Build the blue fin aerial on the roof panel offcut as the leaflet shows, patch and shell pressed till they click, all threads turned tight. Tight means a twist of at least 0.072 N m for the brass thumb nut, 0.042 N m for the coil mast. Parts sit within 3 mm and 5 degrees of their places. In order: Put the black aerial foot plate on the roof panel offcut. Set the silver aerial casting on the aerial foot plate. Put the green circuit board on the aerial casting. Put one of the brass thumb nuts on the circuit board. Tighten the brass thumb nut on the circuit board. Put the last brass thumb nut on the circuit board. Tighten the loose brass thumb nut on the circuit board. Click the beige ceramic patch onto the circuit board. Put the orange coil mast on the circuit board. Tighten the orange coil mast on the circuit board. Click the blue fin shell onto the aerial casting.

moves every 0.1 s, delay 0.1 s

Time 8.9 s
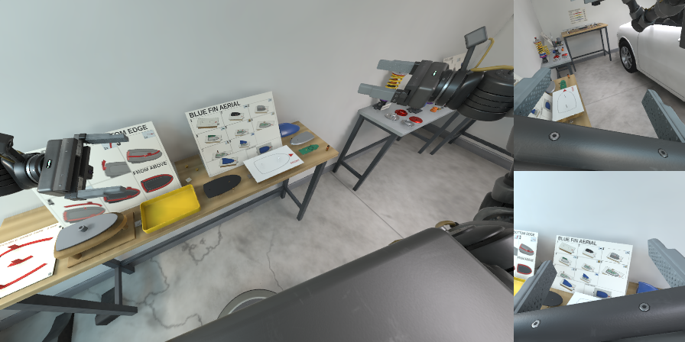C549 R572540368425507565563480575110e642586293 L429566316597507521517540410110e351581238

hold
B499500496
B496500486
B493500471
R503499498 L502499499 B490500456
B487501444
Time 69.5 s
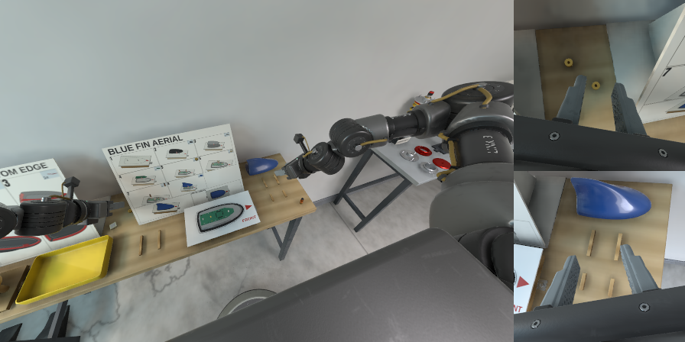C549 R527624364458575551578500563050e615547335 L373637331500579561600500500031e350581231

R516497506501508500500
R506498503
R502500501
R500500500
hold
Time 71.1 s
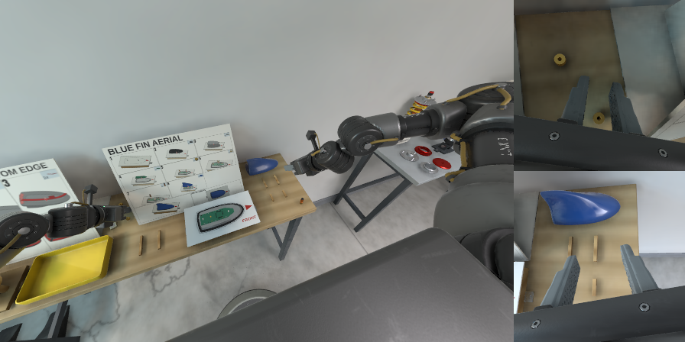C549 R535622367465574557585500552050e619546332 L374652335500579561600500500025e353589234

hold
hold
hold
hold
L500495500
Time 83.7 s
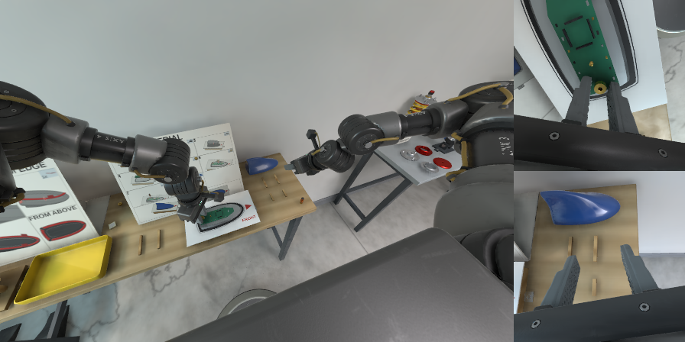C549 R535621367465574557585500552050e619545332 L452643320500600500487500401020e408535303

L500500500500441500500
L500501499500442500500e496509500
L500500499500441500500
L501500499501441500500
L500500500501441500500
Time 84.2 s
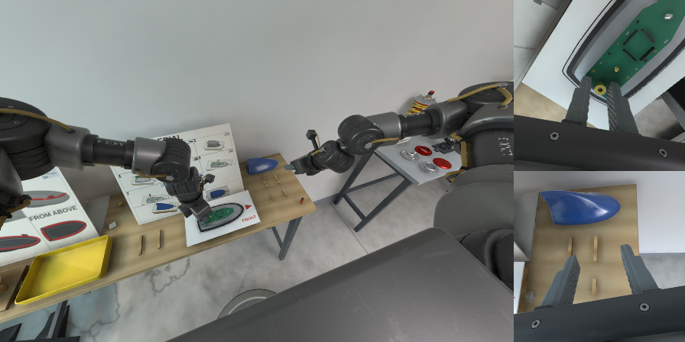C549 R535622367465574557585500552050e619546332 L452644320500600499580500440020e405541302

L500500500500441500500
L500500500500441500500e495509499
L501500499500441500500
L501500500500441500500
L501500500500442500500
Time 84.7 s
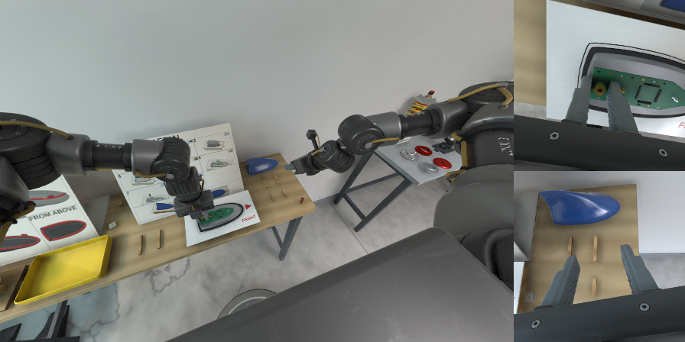C549 R535621367465574557585500552050e619545332 L452643320500600499591500541020e402547302

L500500500500441500500e499499500
L499500500500442500500e501495500
L500499500500441500500
L501500500500441500500e499502500
L500500500500441500500e501498500
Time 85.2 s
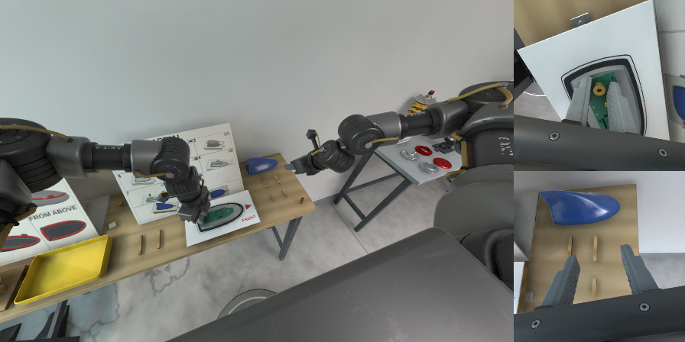C549 R535621367465574557585500552050e619545332 L453643320500600500510500600020e401549302

L499500500500441500500
L500500500500441500500e499501500
L500500500500441500500e501495501
L500500500500441500500
L500500500500454500489
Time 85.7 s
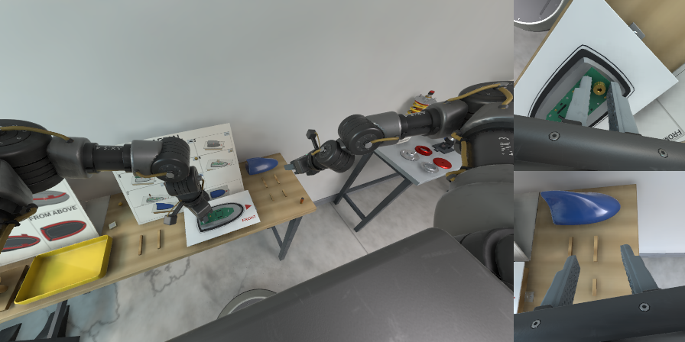C549 R535622367465574557585500552050e619546332 L453644321500600500413500548020e401550302

L500500500500476500500
hold
hold
hold
hold
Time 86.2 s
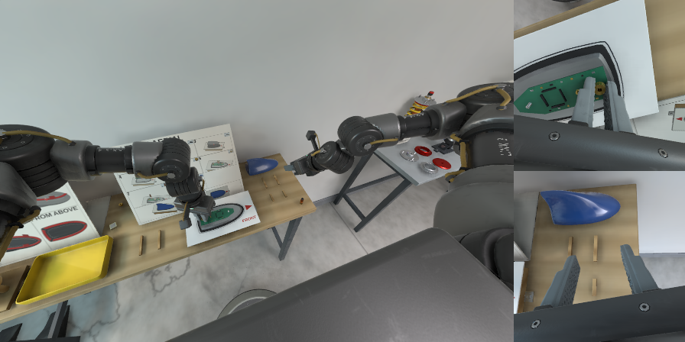C549 R535622367465574557585500552050e619546332 L453644321500600500402500519012e401551301

L500500500500513500500
L500500500500536500500e502490501
L500500500500553500500
L500500500500558500500
L500500500500560500500
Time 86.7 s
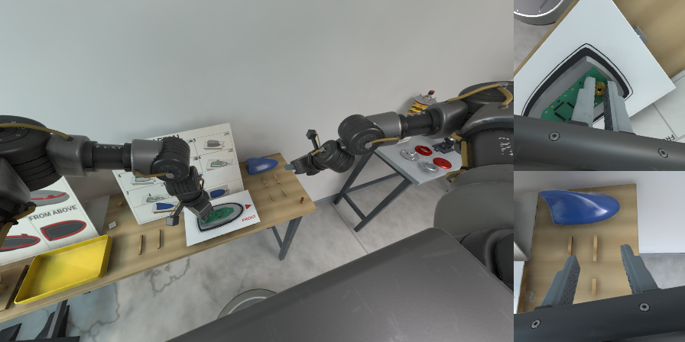C549 R535621367465574557585500552050e619545332 L452643321500600500425500566012e401547302

L500500499500561500500e504487501
L500500499500561500500
L500500500500560500500
L499500500500559500500e506488501
L499500500500559500500
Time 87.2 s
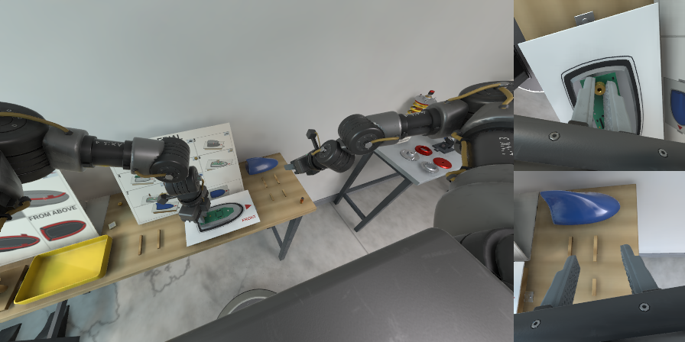C549 R535621367465574557585500552050e619545332 L453643320501600499524500597012e403542302

L499500500500560501500
L499500500500560501500
L499500500500560500500e509487501
L499500500500560500500
L499500500500560500500
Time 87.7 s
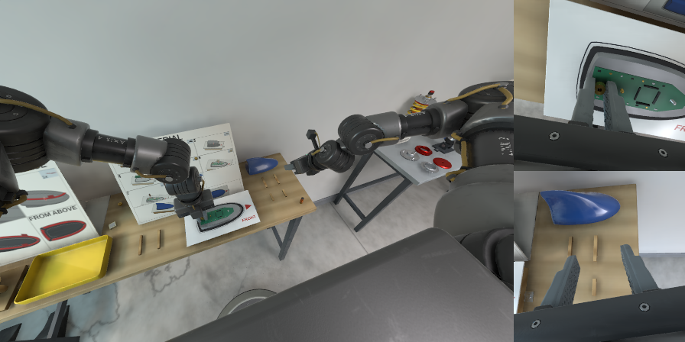C549 R535621367465574557585500552050e619545332 L452643320500600499599500515012e408535303

L499500501500560500500
L499500501500561500500e503496500
L499500501500560500500
L499500501500560500500e500499500
L500500501500560500500e499501500
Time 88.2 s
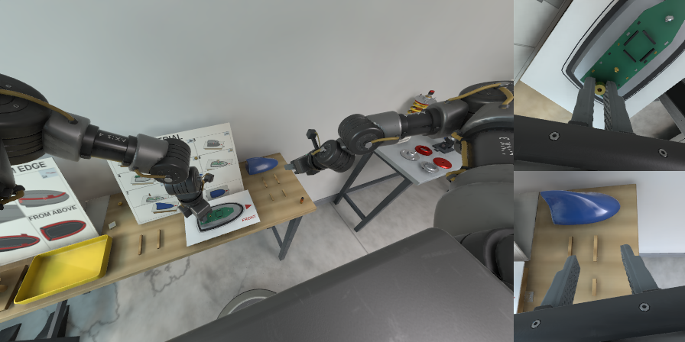C549 R535621367465574557585500552050e619545332 L452643320500600499567500426012e410532303

L500500501500560500500
L500500501500560500500e499501500
L500500501500560500500
L500500501500559500500e498501500
L500500501500560500500e499501500
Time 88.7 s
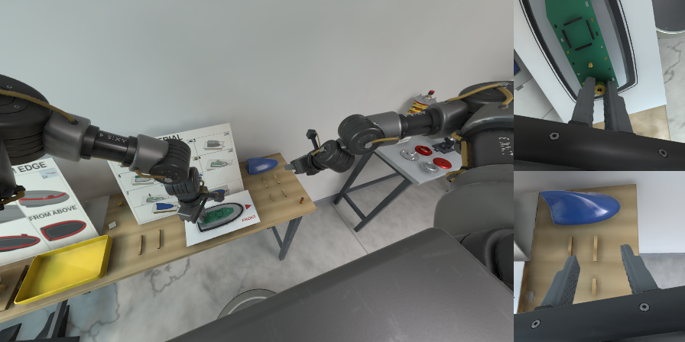C549 R535621367465574557585500552050e619545332 L452643321500600500467500406012e410532303

L500500501500560500500
L500500501500547500500
L500500500500524500500
L500500500500507500500
hold
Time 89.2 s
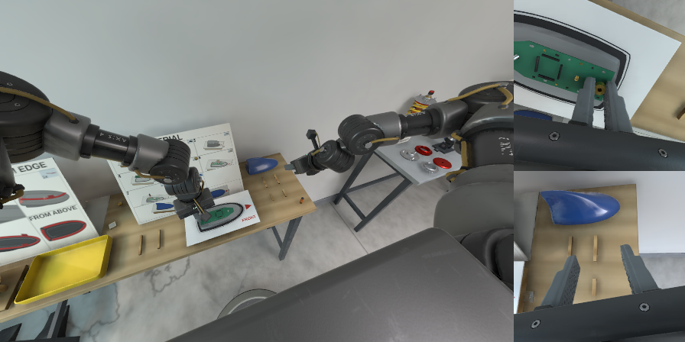C549 R535621367465574557585500552050e619545332 L452643321500600500411500454012e411531303

hold
L500500500500500500508
hold
hold
hold
L500500500500487500500
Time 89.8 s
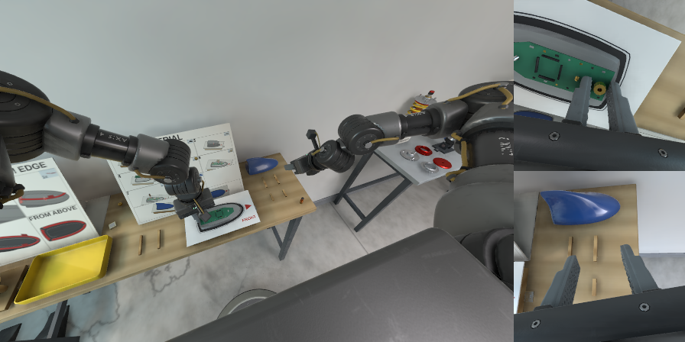C549 R535621367465574557585500552050e619545332 L452643321500600500411500454020e411531303

L500499500500465500500
L499500500500448500500
L499500499501442500500
L499500499501441500500e492508499
L500500499500441500500
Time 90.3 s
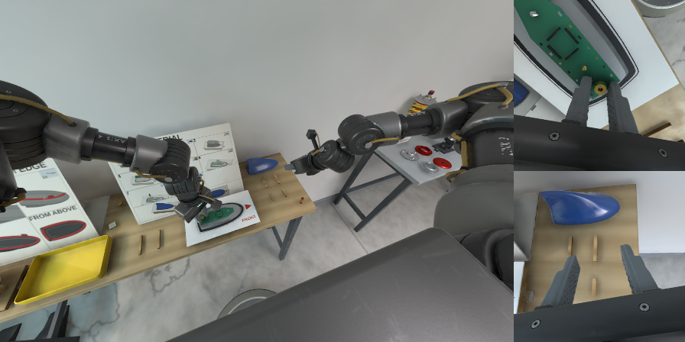C549 R535621367465574557585500552050e619545332 L452643321500600500456500410020e408535303

L500500500500441500500
L501500500500441500500
L500500499500441500500
L500500499500441500500e494509499
L500500500501442500500
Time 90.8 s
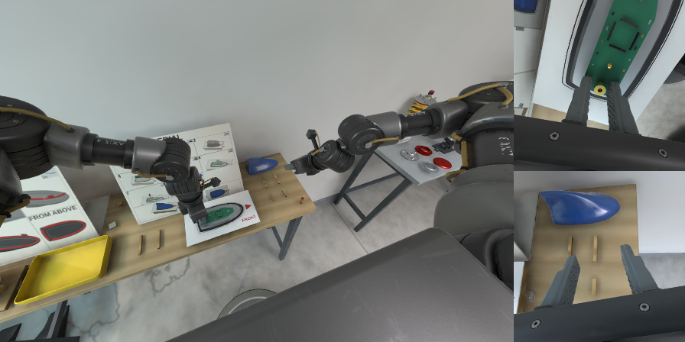C549 R535621367465574557585500552050e619545332 L452643320500600500557500418020e405541302

L500500500501442500500
L501500499500441500500
L500500500500441500500e495510499
L500500500500440500500
L500500500500441500500
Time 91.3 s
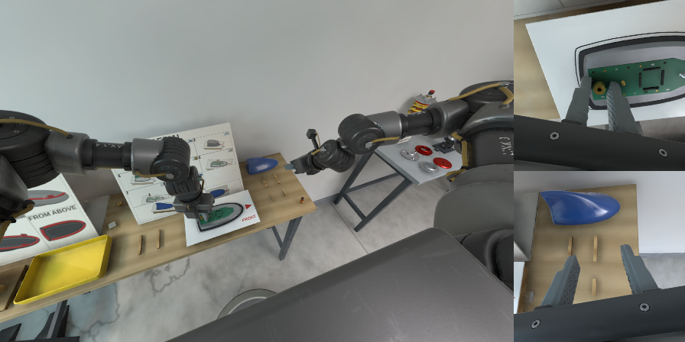C549 R535621367465574557585500552050e619545332 L452643320500600500598500520020e402547302

L501500500500442500500e496508500
L501500500500441500500e500498501
L500500500500441500500e501496500
L500500500500442500500
L500500500500441500500e499499500
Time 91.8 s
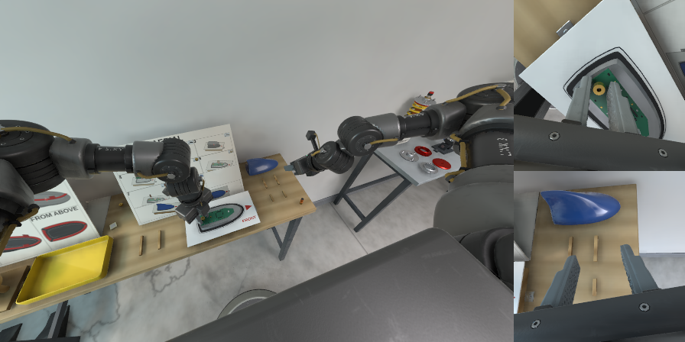C549 R535622367465574557585500552050e619546332 L453644321500600500541500591020e401549302

L500499500500442500500e501496500
L500500500500441500500
L500500499500441500500e499500500
L500499500500441500500e501497500
L500500500500441500500
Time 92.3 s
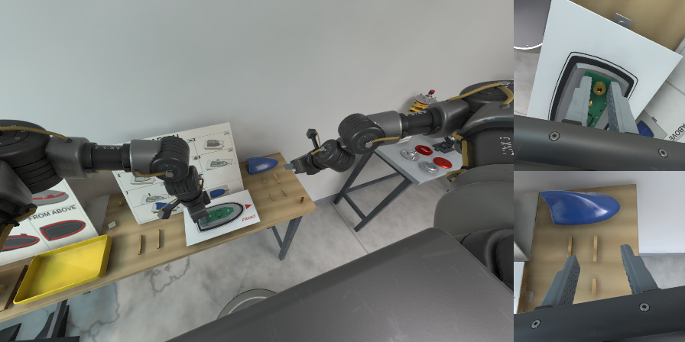C549 R535621367465574557585500552050e619545332 L452643320501600500441500581020e401549301

L500501500500454500489
L500500501500476500500
L500500500
hold
L500500500500513500500e500494501
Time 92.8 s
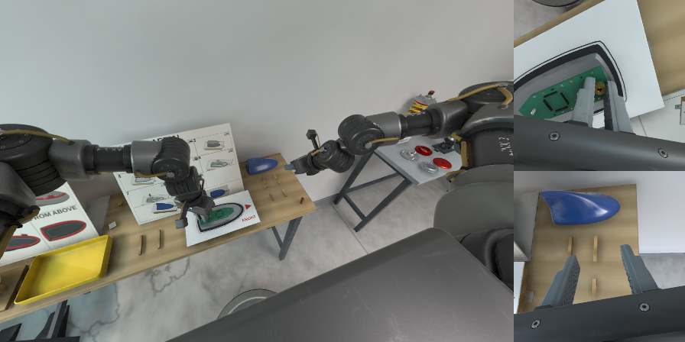C549 R535621367465574557585500552050e619545332 L453644321500600500404500529012e400551301

L500500499500536500500
L500500499500552500500
L500500499500558500500e503490501
L500500499500559500500
L500500499500558500500
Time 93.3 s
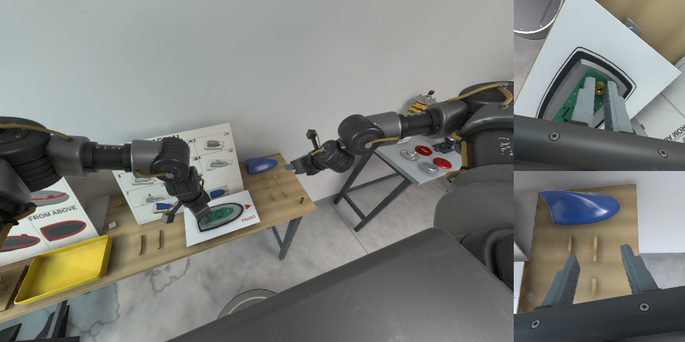C549 R535621367465574557585500552050e619545332 L453643320501600500441500581012e401547302

L499500499500559500500e505487501
L499500499500560500500
L499500500500559501500
L499500500500559501500
L499500500500559500500e507486501
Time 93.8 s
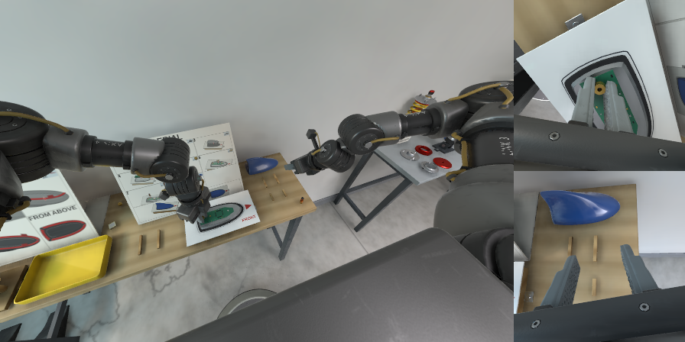C549 R535621367465574557585500552050e619545332 L453643320500600499541500591012e404541302

L499500500500559500500
L499500500500558500500
L499500501500558500500
L499500501500559500500e509488501
L499500501500558500500
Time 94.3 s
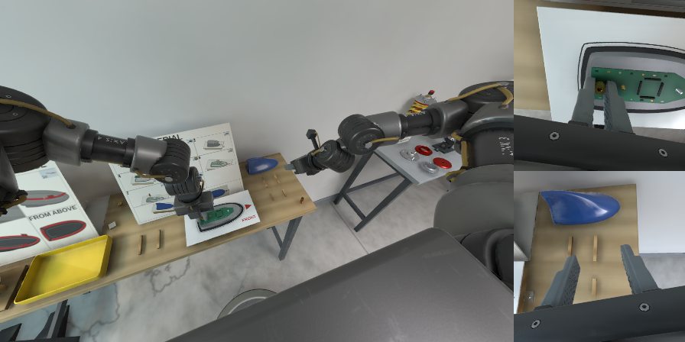C549 R535621367465574557585500552050e619545332 L452643320500600499600500499012e408535303

L499500501500559500500e504492500
L499500501501559500500e502499500
L500500501501559500500
L500500501500559500500e499501500
L500500501500559500500
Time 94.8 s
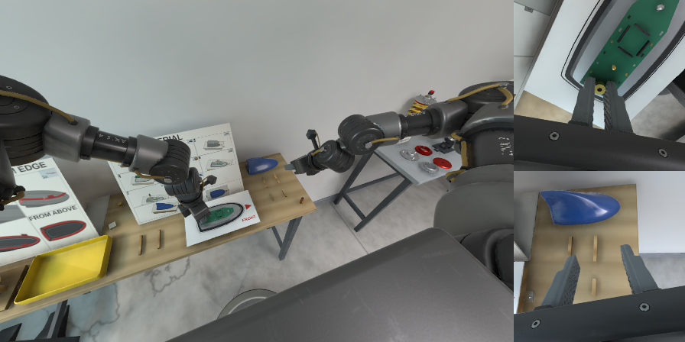C549 R535621367465574557585500552050e619545332 L452644320500600500557500418012e410532303

L500500501500559500500e498502500
L500500501500559500500e499501500
L500500501500558500500
L501500501500559500500
L501500501500559500500
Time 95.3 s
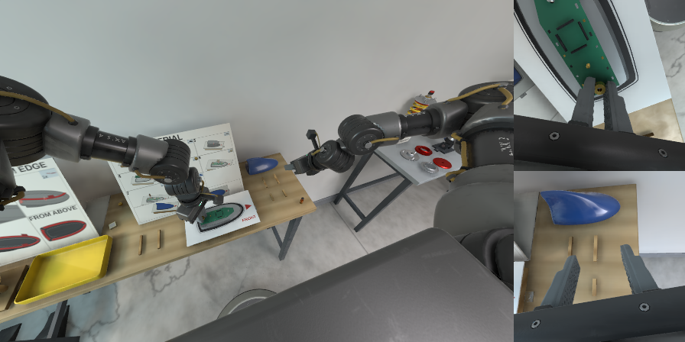C549 R535621367465574557585500552050e619545332 L452644321500600500448500415012e411532303

L501500500500547500500
L500500500500524500500
L500500500500507500500
hold
hold
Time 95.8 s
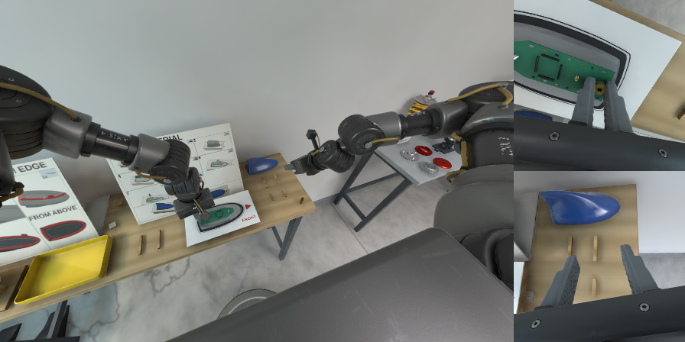C549 R535621367465574557585500552050e619545332 L452644321500600500411500454012e413530303

L500500500500500500508
hold
hold
hold
L500500500500487500500
